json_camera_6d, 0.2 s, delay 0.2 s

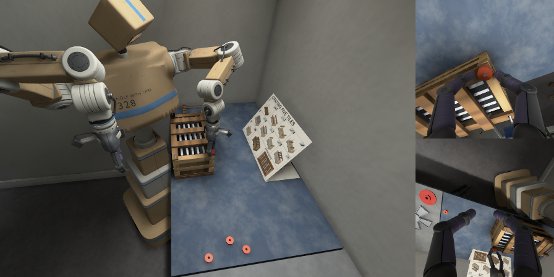R -275 78 606, -2 74 68, -43 -62 66, 33, tips 0 -25 146, 0 24 146. L 18 53 895, -2 73 68, -25 65 -71, 35, tips 0 26 146, 0 -26 147. Base. Camera 821, 2 -74 -68
{"right": {"position": [-0.275, 0.078, 0.606], "rotation": [-0.901, 0.280, -0.331, -0.433, -0.617, 0.658], "gripper": 0.033, "thumb": [0.000, -0.025, 0.146], "index": [0.000, 0.024, 0.146]}, "left": {"position": [0.018, 0.053, 0.895], "rotation": [0.967, 0.185, -0.174, -0.253, 0.653, -0.714], "gripper": 0.035, "thumb": [0.000, 0.026, 0.146], "index": [0.000, -0.026, 0.147]}, "base": [0.000, 0.000, 0.000]}

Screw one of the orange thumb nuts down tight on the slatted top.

{"right": {"position": [-0.275, 0.078, 0.606], "rotation": [-0.901, 0.280, -0.331, -0.433, -0.616, 0.658], "gripper": 0.033, "thumb": [0.000, -0.026, 0.146], "index": [0.000, 0.024, 0.146]}, "left": {"position": [0.018, 0.054, 0.895], "rotation": [0.773, -0.421, 0.474, 0.634, 0.533, -0.561], "gripper": 0.035, "thumb": [0.000, 0.026, 0.145], "index": [0.000, -0.026, 0.147]}, "base": [0.000, 0.000, 0.000]}
